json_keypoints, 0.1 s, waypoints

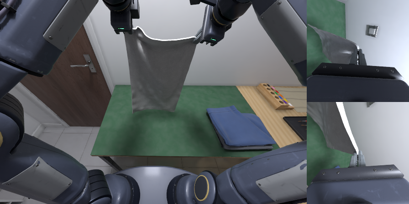R 502 -163 1300, 68 14 -72, 74 -16 66, 3. L 505 82 1334, 73 -1 -69, 69 -1 73, 3. Base. Head 0 49. Camera 50 -1 1461, 66 0 -75, 0 -100 0
{"right": {"points": [421.4, -179.5, 1386.4, 494.1, -160.7, 1292.1, 510.8, -164.4, 1307.0]}, "left": {"points": [417.8, 83.1, 1417.0, 512.8, 81.6, 1342.8, 496.9, 81.9, 1326.0]}, "base": [0.0, 0.0, 0.000], "head": [0.000, 0.851]}

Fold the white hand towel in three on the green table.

{"right": {"points": [422.0, -165.0, 1408.4, 500.2, -163.4, 1316.8, 514.3, -164.1, 1331.0]}, "left": {"points": [422.5, 87.1, 1412.3, 516.8, 85.6, 1337.4, 502.1, 85.8, 1321.9]}, "base": [0.2, 0.1, 0.000], "head": [-0.008, 0.851]}
